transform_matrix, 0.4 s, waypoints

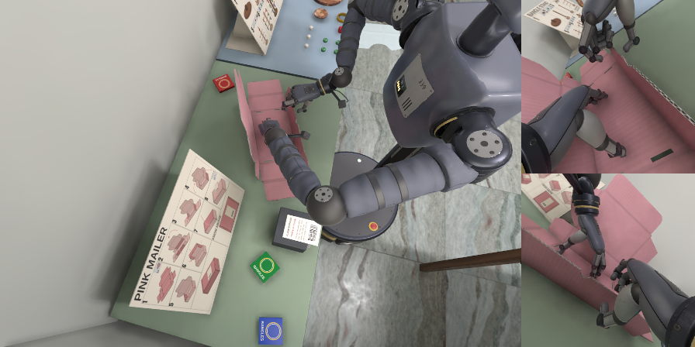R 385 -168 59, 42 7 -91, 89 15 42, 31, tips 16 15 108, 16 78 108, 6 44 74, -10 40 66, -21 39 60. L 461 -72 14, 2 -2 -100, -6 100 -2, 96, tips 15 12 122, 21 -106 124, 4 -112 124, -12 -107 122, -28 -104 102. Base. Camera 546 470 973, -3 -38 -92, -100 6 1
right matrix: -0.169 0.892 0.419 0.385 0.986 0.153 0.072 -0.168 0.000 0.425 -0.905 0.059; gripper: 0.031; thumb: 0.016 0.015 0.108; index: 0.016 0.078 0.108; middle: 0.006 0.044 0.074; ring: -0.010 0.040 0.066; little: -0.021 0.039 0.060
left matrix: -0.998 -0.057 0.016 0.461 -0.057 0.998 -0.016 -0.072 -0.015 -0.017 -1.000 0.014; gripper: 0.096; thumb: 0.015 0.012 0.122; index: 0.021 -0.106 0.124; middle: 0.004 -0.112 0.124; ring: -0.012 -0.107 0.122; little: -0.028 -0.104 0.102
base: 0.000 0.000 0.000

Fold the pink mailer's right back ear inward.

right matrix: -0.169 0.894 0.416 0.387 0.986 0.153 0.072 -0.168 0.001 0.422 -0.907 0.058; thumb: 0.015 0.016 0.108; index: 0.015 0.078 0.108; middle: 0.006 0.044 0.075; ring: -0.010 0.040 0.065
left matrix: -0.998 -0.056 -0.001 0.457 -0.056 0.998 -0.003 -0.067 0.001 -0.003 -1.000 -0.007; gripper: 0.092; thumb: 0.018 0.008 0.123; middle: 0.005 -0.087 0.127
